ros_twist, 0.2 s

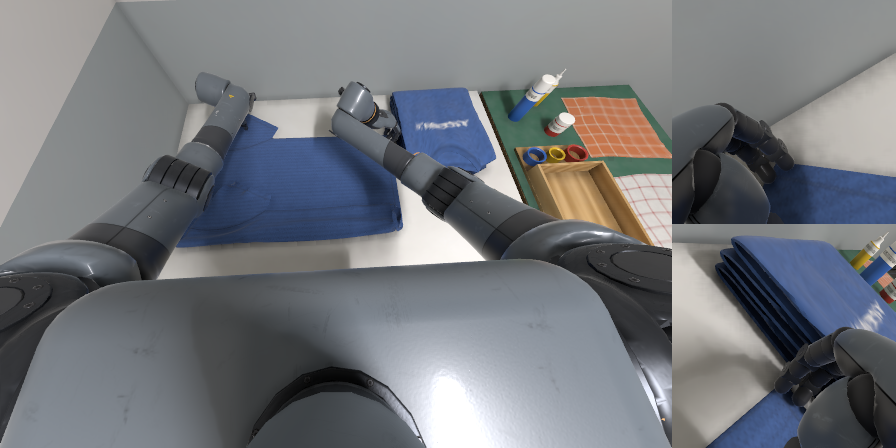R 657 -179 18, 0 -2 -100, 34 -94 2, 59, tips 17 9 124, 27 84 125, 6 85 125, -16 84 121. L 770 290 19, 1 0 -100, -98 -20 -1, 56, tips 16 -10 124, 27 -83 125, 6 -83 125, -16 -84 121. Base. Head -3 69. Camera 106 -3 630, 36 -2 -93, -6 -100 0

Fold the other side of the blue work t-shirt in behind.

right_twist: {linear: {x: 0.001, y: 0.003, z: -0.006}, angular: {x: 0.00, y: 0.00, z: 0.00}}
right_gripper: {position: 0.055}
right_thumb: {thumb_x: 0.000, thumb_y: 0.019, thumb_z: 0.000}
right_index: {index_x: 0.001, index_y: -0.008, index_z: 0.000}
right_middle: {middle_x: 0.000, middle_y: -0.011, middle_z: 0.000}
right_ring: {ring_x: 0.001, ring_y: -0.012, ring_z: 0.000}
left_twist: {linear: {x: -0.008, y: -0.004, z: -0.005}, angular: {x: 0.00, y: 0.00, z: 0.00}}
left_gripper: {position: 0.055}
left_thumb: {thumb_x: 0.002, thumb_y: -0.012, thumb_z: 0.000}
left_index: {index_x: 0.001, index_y: 0.006, index_z: 0.000}
left_middle: {middle_x: 0.000, middle_y: 0.000, middle_z: 0.000}
left_ring: {ring_x: 0.002, ring_y: 0.019, ring_z: 0.000}
cmd_vel: {linear: {x: 0.000, y: 0.000}, angular: {z: 0.00}}
head: {pan: 0.00, tilt: 0.00}
